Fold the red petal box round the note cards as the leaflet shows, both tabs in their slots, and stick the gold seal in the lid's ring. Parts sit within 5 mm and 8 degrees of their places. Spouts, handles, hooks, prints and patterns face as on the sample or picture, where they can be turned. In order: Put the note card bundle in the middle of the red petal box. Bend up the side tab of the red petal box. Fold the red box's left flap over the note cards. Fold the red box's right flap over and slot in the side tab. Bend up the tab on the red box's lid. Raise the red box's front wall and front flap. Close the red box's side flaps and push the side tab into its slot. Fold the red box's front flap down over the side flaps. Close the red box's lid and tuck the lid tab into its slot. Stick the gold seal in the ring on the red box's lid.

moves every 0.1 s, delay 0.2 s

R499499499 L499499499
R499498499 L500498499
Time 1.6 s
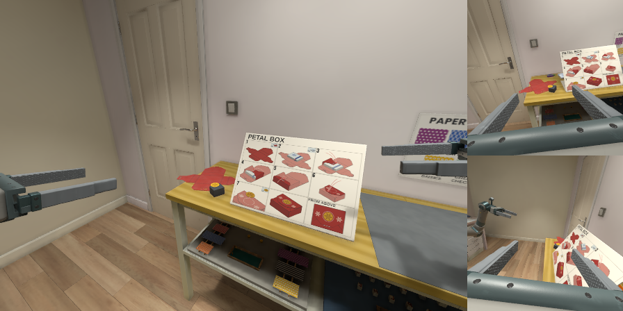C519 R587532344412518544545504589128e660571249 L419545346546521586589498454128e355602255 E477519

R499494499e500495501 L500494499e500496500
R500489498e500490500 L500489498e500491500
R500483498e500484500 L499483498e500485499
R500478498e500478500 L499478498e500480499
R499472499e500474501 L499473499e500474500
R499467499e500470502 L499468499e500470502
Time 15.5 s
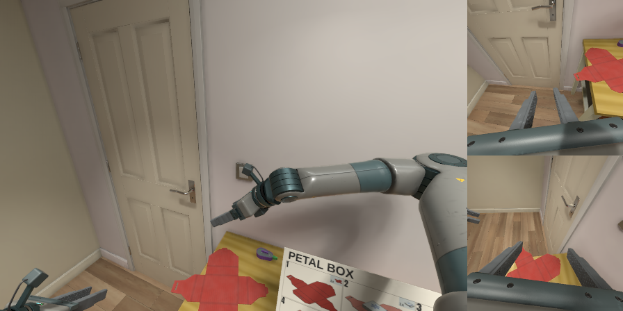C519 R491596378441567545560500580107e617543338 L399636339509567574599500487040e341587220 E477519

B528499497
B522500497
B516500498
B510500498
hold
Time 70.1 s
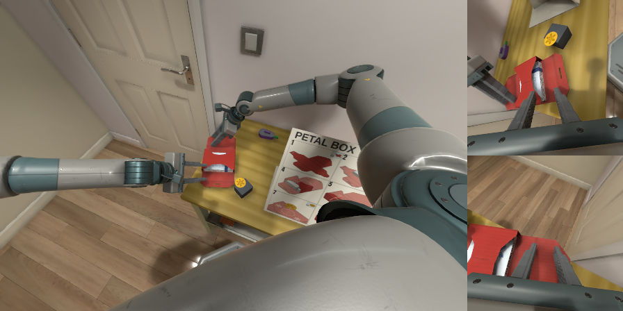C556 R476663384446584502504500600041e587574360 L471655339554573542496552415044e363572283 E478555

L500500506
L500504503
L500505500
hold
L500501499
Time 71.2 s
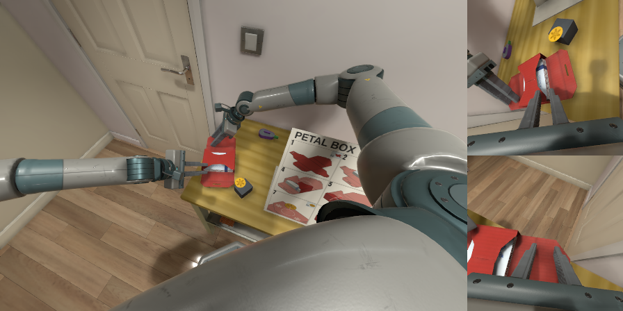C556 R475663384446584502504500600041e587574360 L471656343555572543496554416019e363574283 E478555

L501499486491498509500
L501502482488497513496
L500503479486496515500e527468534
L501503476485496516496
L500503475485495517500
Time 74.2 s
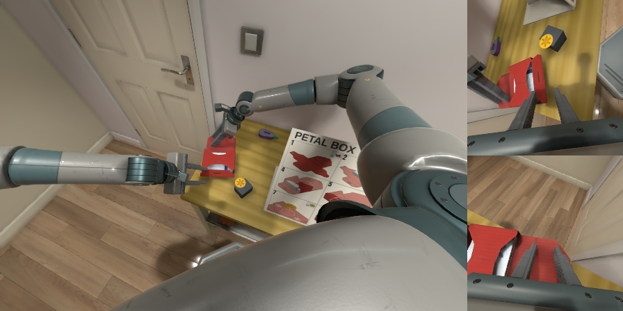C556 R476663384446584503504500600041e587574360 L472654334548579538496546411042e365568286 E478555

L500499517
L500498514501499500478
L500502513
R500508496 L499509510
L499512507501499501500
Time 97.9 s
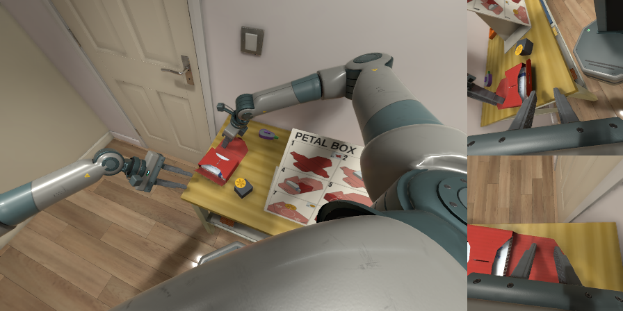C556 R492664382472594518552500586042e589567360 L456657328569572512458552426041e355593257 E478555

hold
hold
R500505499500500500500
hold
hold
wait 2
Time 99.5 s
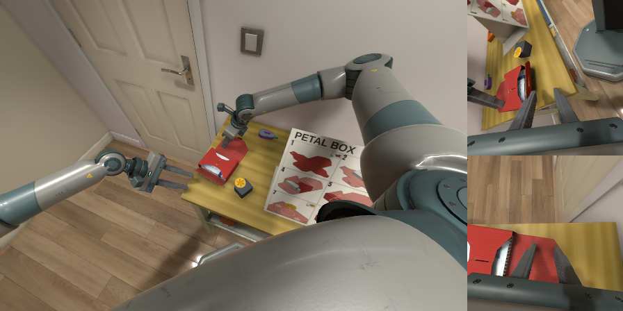C556 R492664383471594518552500586042e589567361 L457657329569572511456553427041e356594258 E478555

L511494518
L512493519
L511495519e510497520
L510497518
L509499516
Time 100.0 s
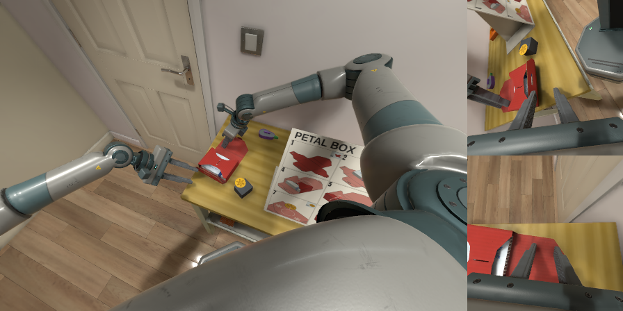C556 R492664383471594518552500586042e589567361 L461656335569572511456553427041e359594265 E478555

L508500515
L505500510
L502500506
hold
hold
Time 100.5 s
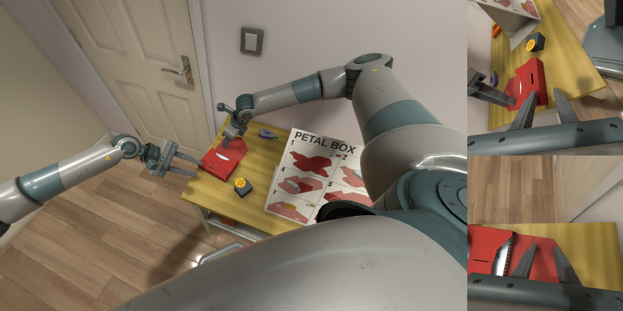C556 R492664383471594518552500586042e589567361 L465655342569572511456553427041e363594271 E478555

hold
L502499505
L505498511500500500488
L507499514
L507501513500500500491
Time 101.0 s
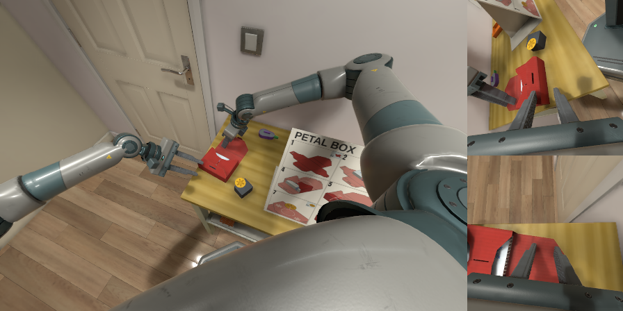C556 R492664383471594518552500586042e589567361 L465655343569572511456553427040e363594272 E478555

L505505509
L502508505
L501508502
hold
hold
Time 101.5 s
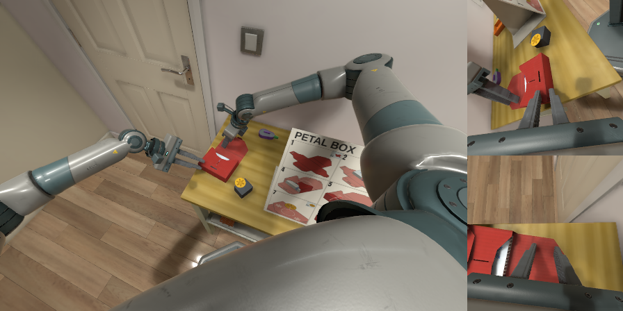C556 R492664383471594518552500586042e589567361 L467655348569571511456554428021e367595276 E478555

hold
R500497499
R501490499
R504488502498500497500
R508489506497500494489
R515492513494500489500
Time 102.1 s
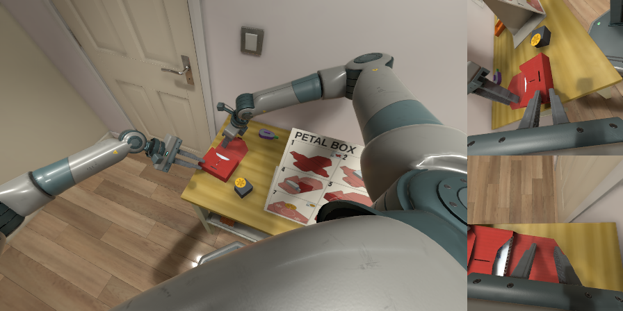C556 R492662383472594518552500586042e589567361 L468655347570571512457554428021e367595275 E478555

R520495519491500485472e478483509
R523496527489500482500e469483511
R524499532489501482491
R519503528491501485500
R514509519494500490500
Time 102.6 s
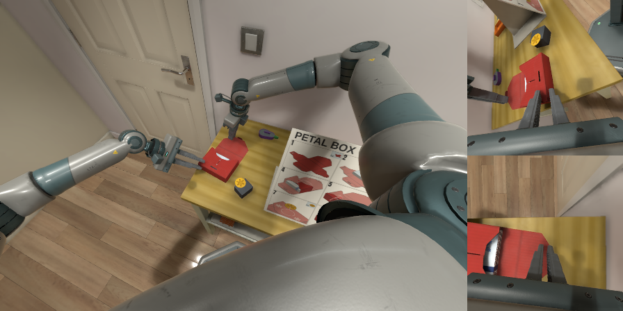C556 R499660390489599507552500586000e584561363 L467656348569571512457554428021e367595275 E478555

R508514509497500494500
R505517503
R502513499
R501507499500500500500
hold
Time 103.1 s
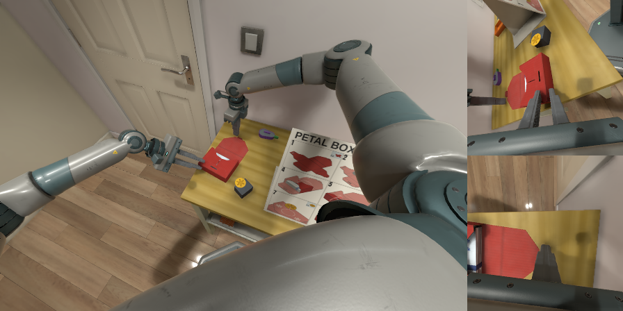C556 R503665396501600500552500585000e575561365 L467655347569571512457554428021e367595275 E478555

hold
hold
R499502497
R498502495
R497502494
R497502493499500500500
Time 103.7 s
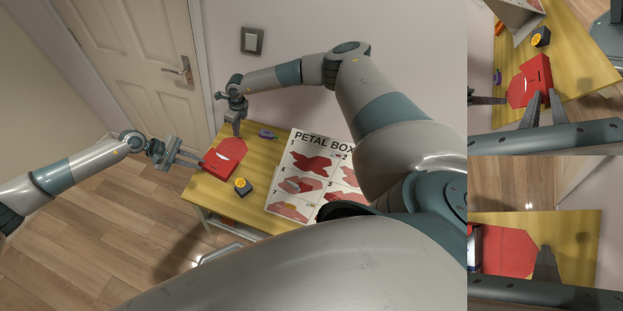C556 R503665396500600500552500585000e574562366 L467655348569571512457554428021e367595275 E478555

R497501494494500503500
R498499495489500506500
R498495495488500507500
R498491495491500506500
R497484494
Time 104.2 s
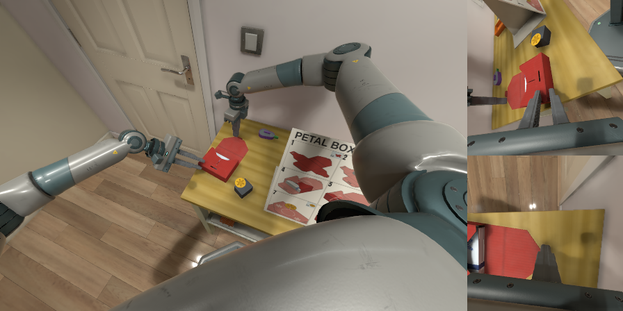C556 R503665395497600494552507585000e575563365 L467655347569571512457554428021e367595275 E478555

R495478493
R492472489502500499500
R490470485504500498500
R488470481506500496500e495476503
R487473481506500496500
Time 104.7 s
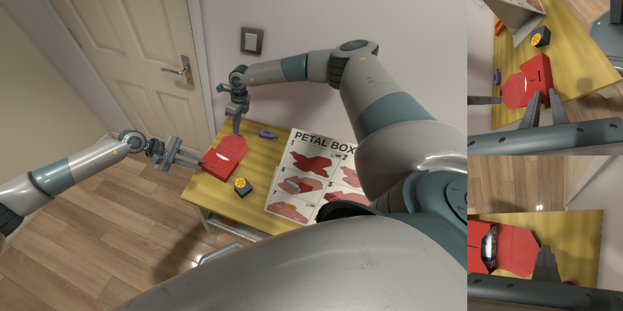C556 R502657394495599490552511585000e577561365 L467655347569571512457554428021e366595275 E478555

R492477489506500497500
R501485501505500497500
R512504515
R521523521
R525543516
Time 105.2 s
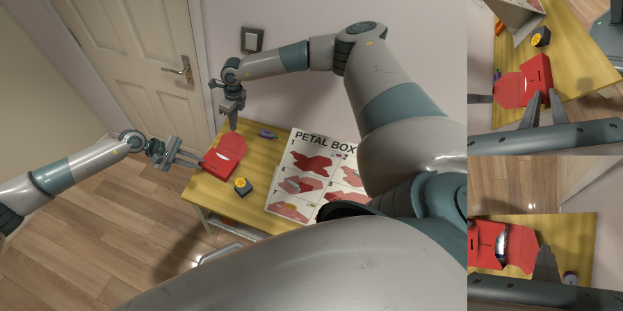C556 R500647390500600499552500585000e576552366 L468655348569571512457554428021e367595275 E478555

R523550508
R516540501
hold
hold
hold
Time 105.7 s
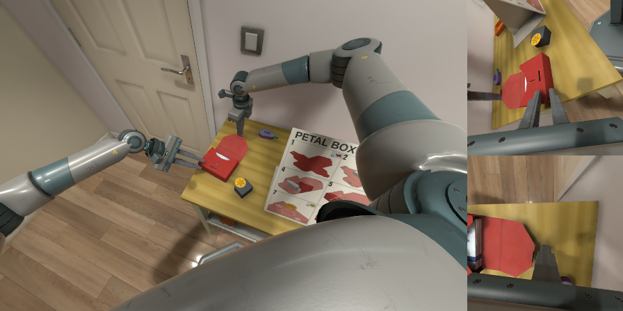C556 R508663395501600499552500585000e579560364 L467655347569571512457554428021e367595275 E478555

hold
R499500494
R499498489
R498492486
R497483487
R495476487500501502500e505485500
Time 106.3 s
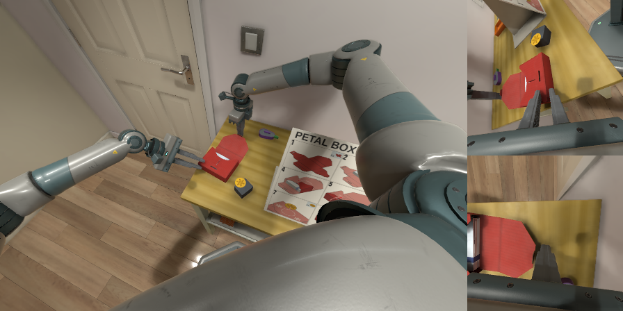C556 R508664394501600500552500585000e579561364 L467655348569571512457554428021e367595275 E478555

R492472485499501505500e511486498
R488472479497501510500e517489496
R483474472495501514500
R480478466494501517500
R478484462493501519517
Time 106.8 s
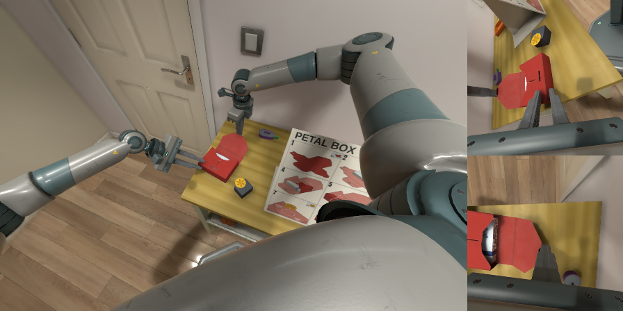C556 R506656388496600499553503585000e584556364 L467656347569571512457554428021e367595275 E478555

R480489466493502521500
R483493471493503522539
R485502474493504523500
R486508476493505522530
R487514479494505519500
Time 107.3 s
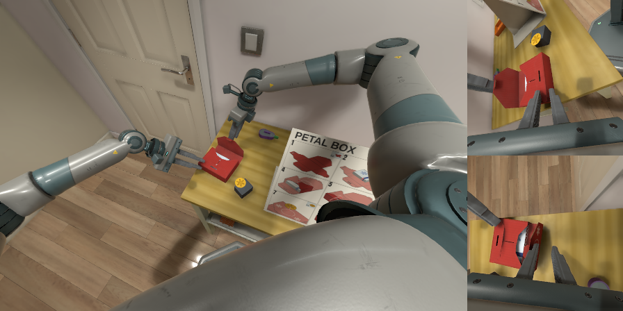C556 R498649375470595491551524582046e596558359 L467656348569571512457554428021e367595275 E478555

R489515482495504514507
R491515484496503510500
R491514485498502506500
R492510485500501503500
R492504486503500499495e493499504
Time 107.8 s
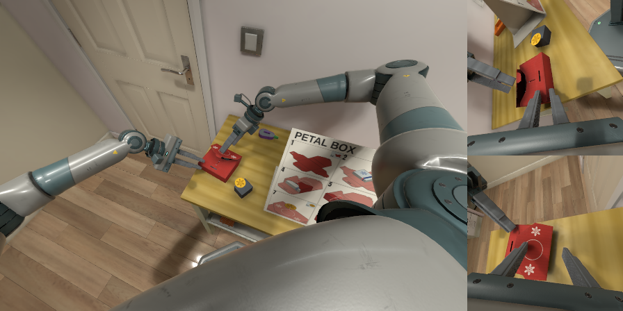C556 R493654367447584487548543577083e605568353 L467656348569571512457554428021e367595275 E478555

R491499486506500497500e492494506
R491496485508500495492
R490496483508500495500
R489496484507499495492
R489496487506500496500 L501505499499500501500
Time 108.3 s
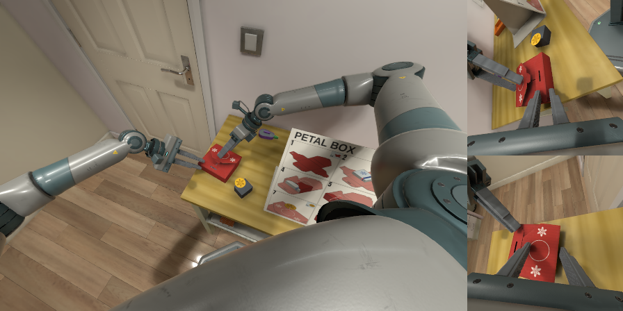C556 R490655362447584491549539578071e604568354 L467656348569571512457554428021e366595275 E478555

R492496491506500497500
R496496494504500498500
hold
hold
hold
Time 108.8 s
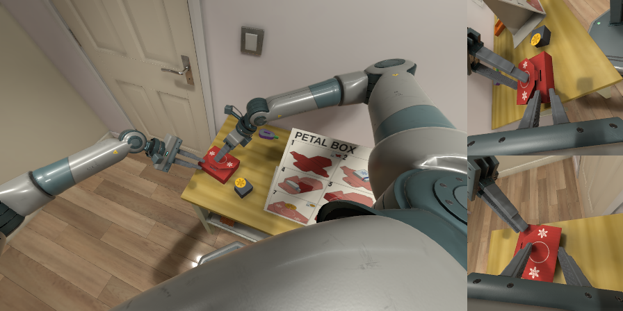C556 R487654357451587498550530581063e600568356 L467656348569571512457554428021e367595275 E478555

R500499499500502500500
R501500498500504500500
R501500497500505500500
R501500496500506500500
hold
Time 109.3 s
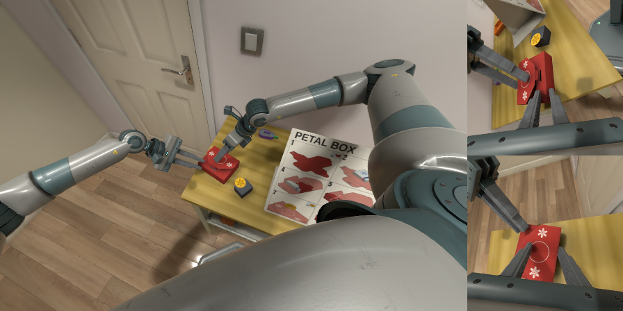C556 R487653357452588500553529580063e600568356 L467656348569571512457554428021e367595275 E478555

hold
hold
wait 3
R500501498
R500502498
R500503497
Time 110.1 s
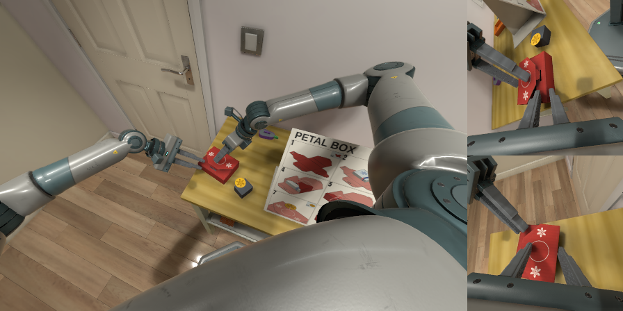C556 R487653356452588502556529578063e601569355 L467656348569571512457554428021e367595275 E478555

R500504498
R500504498
R499504499
R499504499
R499505499e496500502
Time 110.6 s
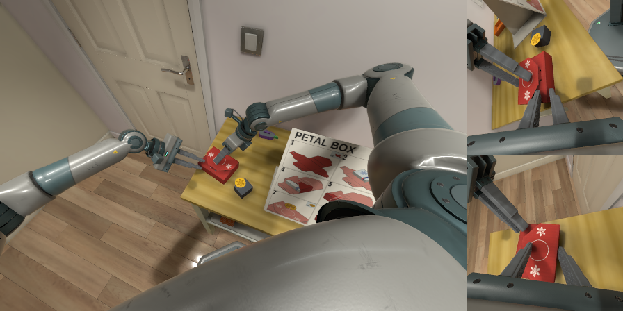C556 R487655355452588502556529578063e600570355 L467656348569571512457554428021e367595275 E478555

hold
hold
hold
hold
R502492499500497499500 L499498496
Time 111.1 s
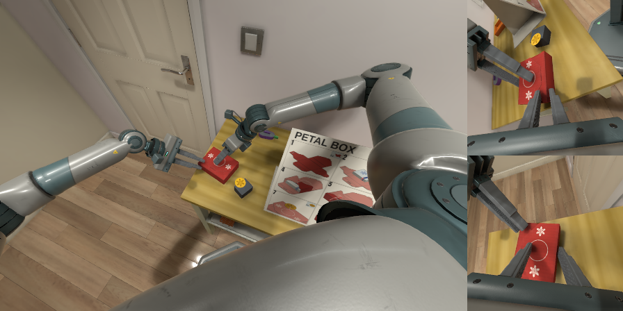C556 R487656355452588502556529577063e600570356 L467656348569571512457554428021e367595275 E478555

R505481498500494498504 L498491495
R508470496500488496500 L496484495
R511466493499484495500 L492478495500500501506
R511475488499479494500 L481475493
R510487485498478493500 L468474491500500500512
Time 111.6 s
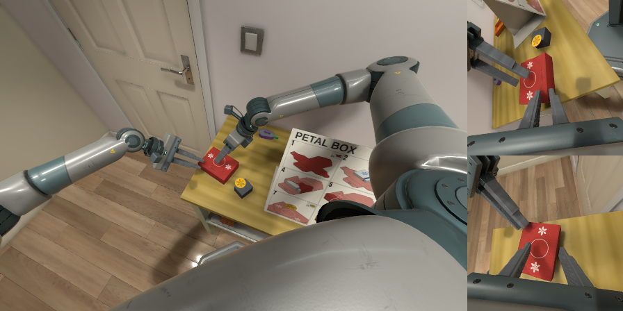C556 R489650354454589498551528582067e601566355 L467653346569572511456553428020e366594274 E478555

R509497483498477493500e485488508 L458476488
R509500483498477492496e483490509 L452479486500500500510
R509501483498476493500e481491509 L458484487
R510501483498476493493 L467487489500500500504
R510501483499477493500 L481493493
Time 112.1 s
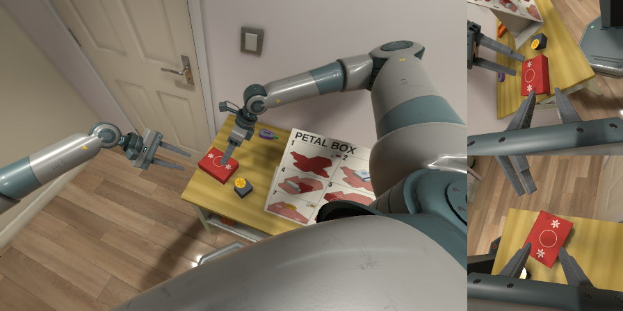C556 R493646349466592483525526593063e598559358 L452643343568572512456553427046e358587267 E478555

R510501484499477493496
R510501483499477492500
R510502483498477492497
R510501483498477492500
R510501483498477493497
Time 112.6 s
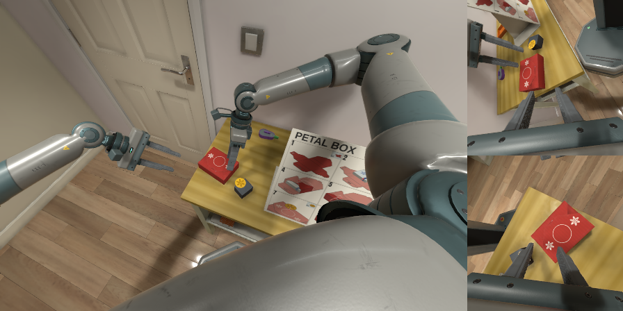C556 R497647342483595473496527596053e590556361 L446641341568572511456553427050e353585262 E478555

R510501483499477493500
R510501483499476493496
R510501483499477493500e469498507
R510501484498477493497e469496507
R510501484498477493500e468497506 Le501499502
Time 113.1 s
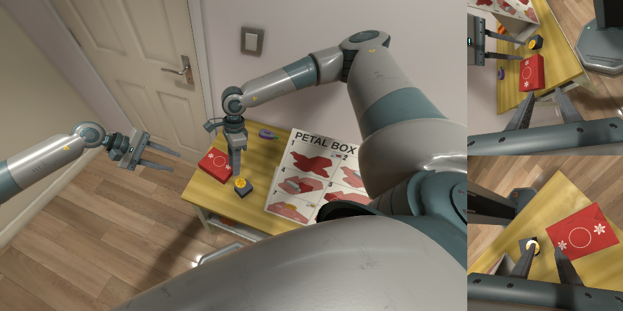C556 R501648335502595468467531589046e581556364 L446641341568572511456553427050e354585262 E478555

R509501485499478493495
R508500486499481494500
R507501489499486495500
R504501493499492497500
R502500497500496499500
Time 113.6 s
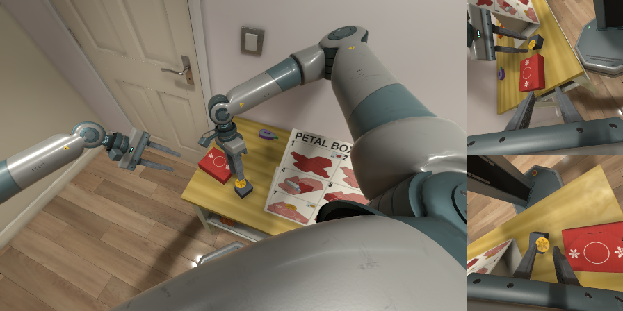C556 R504648330521593470445537575038e569555367 L446641341568572512456553427050e354585262 E478555

hold
hold
hold
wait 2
R502507497
R503514495
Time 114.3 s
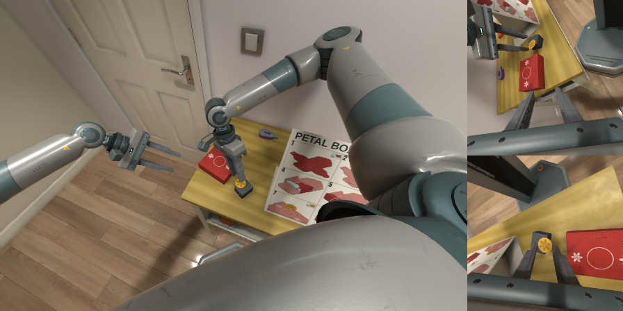C556 R505649329524593471442538572038e566555367 L446641341568572511456553427050e354585262 E478555

R505520493500501500500
R505520493
R505513493
R505505494
R504497495
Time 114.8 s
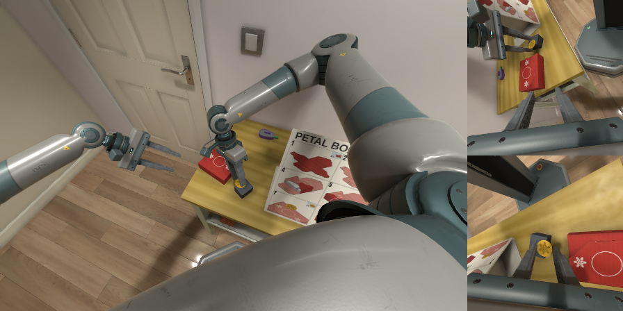C556 R506655327524593471442538572038e566559367 L446641341568572511456553427050e354585262 E478555

R503494496
R504493495
R504493495
R502496497
R499499501499500499488
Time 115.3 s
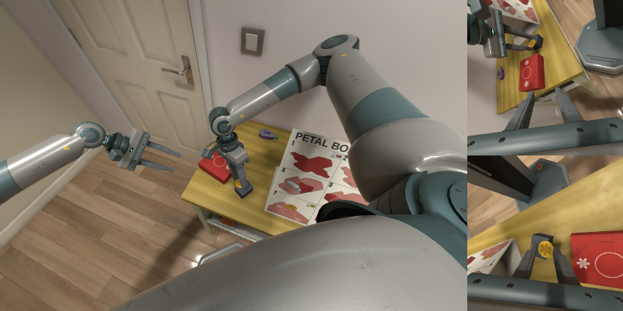C556 R507654325523593471442537573039e567559366 L446641341568572511456553427050e354585262 E478555

R496502504
R495503505499500499488
R497501504500500500500
hold
hold
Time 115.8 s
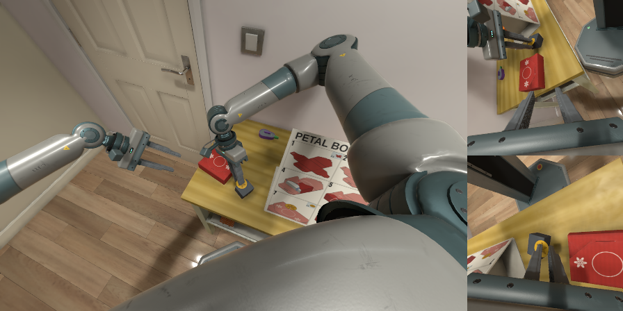C556 R506654327524593471443538572015e566559367 L446642341568572511456553427050e354585262 E478555

hold
R500499500500500500486
hold
hold
R500500499503500502500
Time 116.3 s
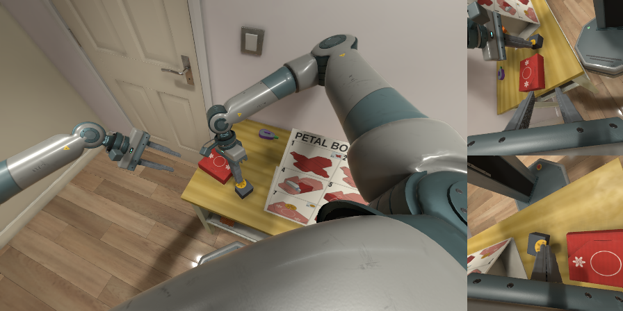C556 R506654327524593471442538572000e566559367 L446641341568572511456553427050e354585262 E478555

R501500499506500505500
R501500499511500509500e512492499
R501499499514500512500
R501499499516500513500
R501497499515500512500
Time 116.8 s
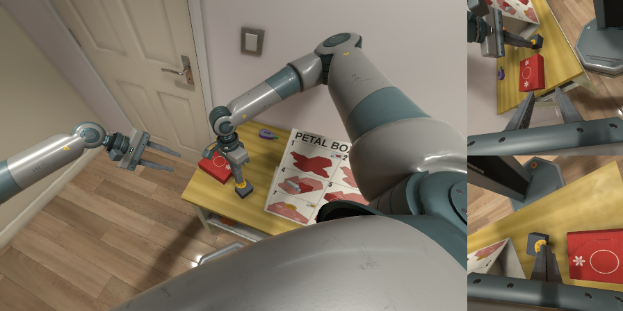C556 R506654327518596478440528575000e568558367 L446641341568572511456553427050e354585262 E478555

R500492499510500508500
R500487498505500504500
R500487498
hold
R501497499
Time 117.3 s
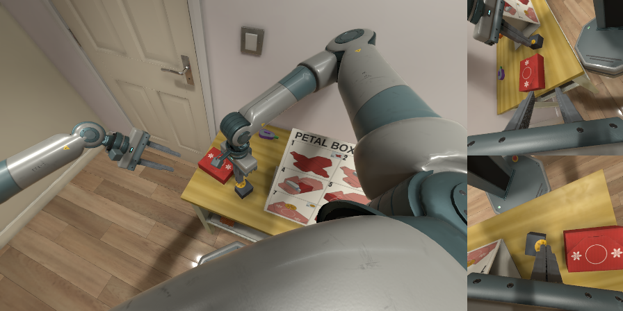C556 R506652327505600494438507578000e574556366 L446641341568572511456553427050e353585262 E478555

hold
hold
hold
hold
R501500499
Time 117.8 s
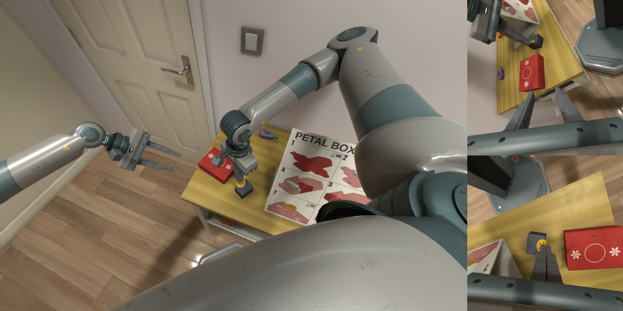C556 R506650327505600494438508578000e574555366 L446641341568572511456553427050e354585262 E478555

hold
hold
R499495500500497500500
R498490502500492500500
R495482505500486500500
